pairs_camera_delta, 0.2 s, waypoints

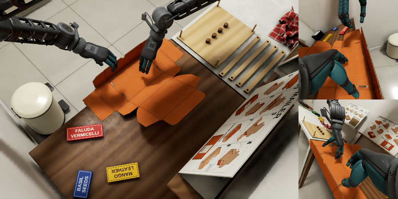R -177 -150 1118, 22 45 87, 95 11 -30, 45, tips 15 17 124, 21 77 126, 4 77 125, -12 78 122. L -12 -185 1222, -6 31 95, 40 -86 31, 96, tips 15 11 123, 21 -103 125, 4 -105 125, -12 -105 122. Base. Camera 1079, 5 -43 -90

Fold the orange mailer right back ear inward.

R: position x=-12 y=+13 z=-12 rotation rx=+0.2 ry=-3.0 rz=-9.7 grip=+1 thumb thumb_x=+0 thumb_y=+0 thumb_z=+0 index index_x=+0 index_y=+0 index_z=+0 middle middle_x=+0 middle_y=+0 middle_z=+0 ring ring_x=+0 ring_y=+0 ring_z=+0 | L: position x=-9 y=-7 z=-4 rotation rx=+3.4 ry=-3.4 rz=-8.7 thumb thumb_x=+0 thumb_y=+0 thumb_z=+0 index index_x=+0 index_y=-2 index_z=+0 middle middle_x=+0 middle_y=+0 middle_z=+0 ring ring_x=+0 ring_y=+0 ring_z=+0 | base forward=+0 left=+0 turn_left=+0.0
